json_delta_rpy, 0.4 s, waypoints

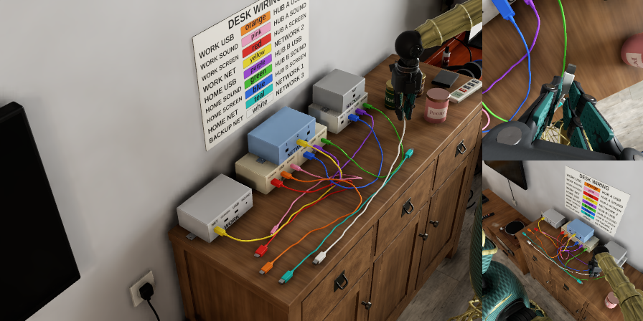R 570 -273 113, -2 1 -100, -73 -69 1, 14. Camera -136 1241 1211, 54 -57 -62, -76 -65 -6

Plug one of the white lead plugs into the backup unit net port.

{"arm": {"position": {"x": 69.3, "y": -5.0, "z": 20.5}, "rotation": {"roll": 0.3, "pitch": -0.8, "yaw": 32.9}, "grip": 0.00}}
